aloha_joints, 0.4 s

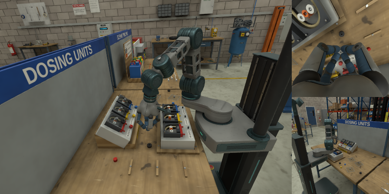R joints 40 -84 7 118 11 52 25, 459 93 135, 11 -6 -99, 98 17 10, 11, tips 0 -14 157, 15 0 157, 0 15 157, -15 0 157. Torso joints 580. Base. Camera 447 685 612, 2 -89 -46, -100 1 -5
[0.697, -1.469, 0.123, 2.054, 0.200, 0.912, 0.438, 0.07, 0.000, -0.014, 0.157, 0.015, 0.000, 0.157, 0.000, 0.015, 0.157, -0.015, 0.000, 0.157, 0.580, 0.000, 0.000, 0.000]

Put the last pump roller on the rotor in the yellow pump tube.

[0.887, -1.716, -0.269, 2.419, 0.202, 0.891, 0.058, 0.00, 0.000, -0.007, 0.153, 0.004, 0.000, 0.151, 0.000, 0.003, 0.151, -0.003, 0.000, 0.151, 0.579, 0.000, 0.000, 0.000]
